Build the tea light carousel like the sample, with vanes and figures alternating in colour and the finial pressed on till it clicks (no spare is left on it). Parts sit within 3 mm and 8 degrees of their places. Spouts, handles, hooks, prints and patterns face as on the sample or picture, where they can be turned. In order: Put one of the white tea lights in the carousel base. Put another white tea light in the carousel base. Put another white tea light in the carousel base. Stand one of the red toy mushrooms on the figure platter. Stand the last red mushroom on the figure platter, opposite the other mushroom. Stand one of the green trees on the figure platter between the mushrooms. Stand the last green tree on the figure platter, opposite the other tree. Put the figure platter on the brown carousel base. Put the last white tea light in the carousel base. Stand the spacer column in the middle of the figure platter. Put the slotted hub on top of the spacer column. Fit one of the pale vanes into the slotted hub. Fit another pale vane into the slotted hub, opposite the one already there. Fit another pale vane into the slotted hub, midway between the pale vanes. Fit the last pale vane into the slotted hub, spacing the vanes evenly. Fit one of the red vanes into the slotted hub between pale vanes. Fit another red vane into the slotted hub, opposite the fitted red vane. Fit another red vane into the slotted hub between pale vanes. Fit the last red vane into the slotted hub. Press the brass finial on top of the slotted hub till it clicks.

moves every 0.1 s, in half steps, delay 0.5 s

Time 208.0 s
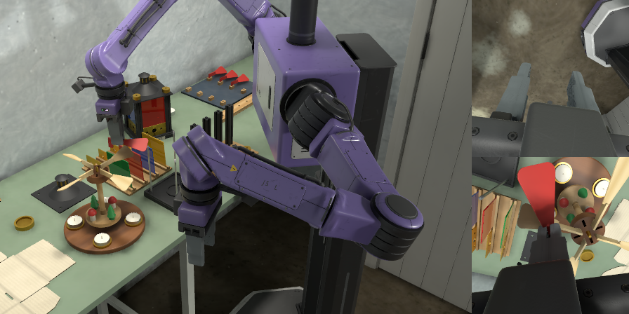C533 R429686547503600500496501400002e480590598 L488680448500600500528500596046e566650435

hold
hold
hold
hold
R500504502
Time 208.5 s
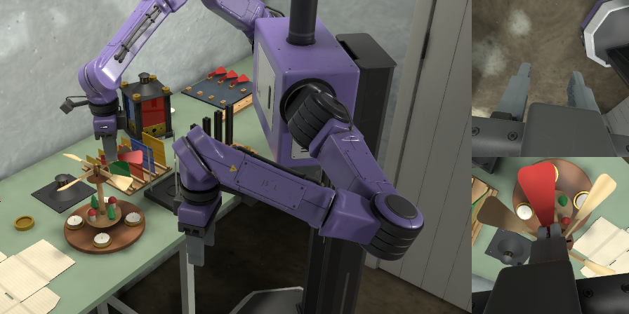C533 R427691540502600500513500401002e475596596 L488680448500600500528500596046e566650435

R500508502
R500512502500498498500
R500514502
R498514500
R500514500500498500500
R500514500
R500514502
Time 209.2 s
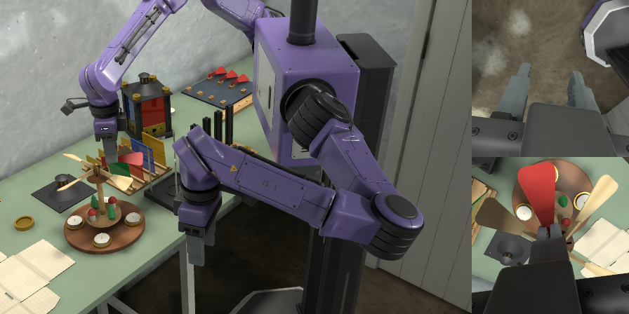C533 R427692540502600500513500401002e474597596 L488680448500600500528500596046e566650435

R500514500500502500500
R500514500e491508502
R500514500500504500500e488510505
R500516500500506500500e488510507
R500518500
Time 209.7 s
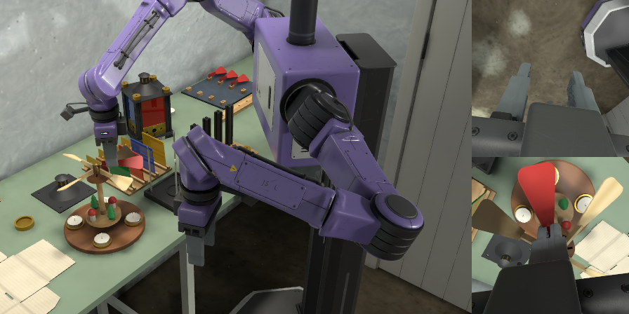C533 R427695540502600501514500401002e473598596 L488680448500600500528500596046e566650435

R498518500
R498520500
R500518500500500500500
R500516500
R498500500
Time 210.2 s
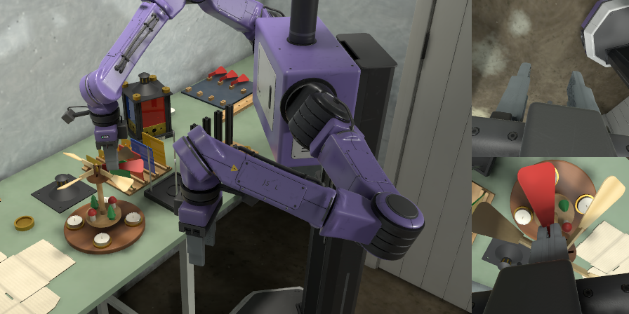C533 R427697540502600501511500401002e472600596 L488680448500600500528500596046e566650435

hold
hold
hold
hold
hold
